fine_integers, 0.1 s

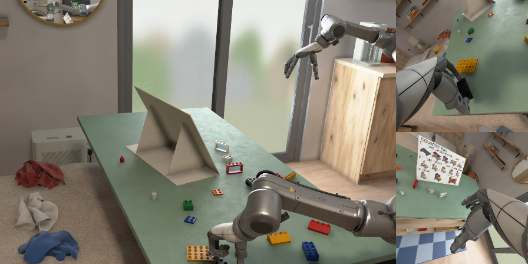R 495 -443 335, 0 0 -100, 100 0 0, 104, tips 9 -10 133, 25 112 135, 6 113 135, -11 113 131. L 723 516 45, 0 0 -100, -76 65 0, 33, tips 14 -16 126, 17 -84 127, 7 -47 73, -11 -44 65. Base. Camera 704 1485 749, 11 -93 -34, -99 -13 6
49547,-44287,33501,-22213,-22196,35,10370,876,-998,13307,2487,11225,13492,650,11268,13534,-1137,11308,13135,72308,51584,4510,13185,-28508,47,3306,1366,-1628,12641,1663,-8384,12718,694,-4724,7262,-1094,-4450,6452,0,0,0

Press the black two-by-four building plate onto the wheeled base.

49547,-44276,33497,-22205,-22194,28,10370,876,-993,13308,2491,11221,13493,655,11266,13535,-1140,11305,13136,72280,51629,4745,13182,-28502,46,1753,1466,-3028,12341,1863,-7084,12418,693,-4719,7158,-1094,-4552,6370,-5,14,-1
